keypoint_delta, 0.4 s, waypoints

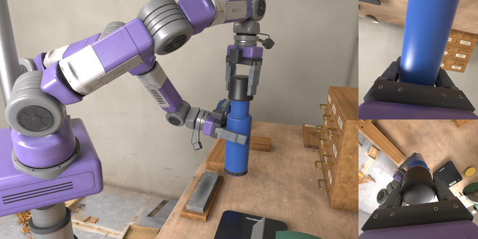R 180 201 840, -6 100 -5, 61 0 -79, 73. L 200 345 835, 92 21 -34, 34 0 94, 77. Camera 530, 0 33 94, 100 1 0

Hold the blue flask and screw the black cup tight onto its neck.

R500502500506499492493499507 L499499500496499491504499510
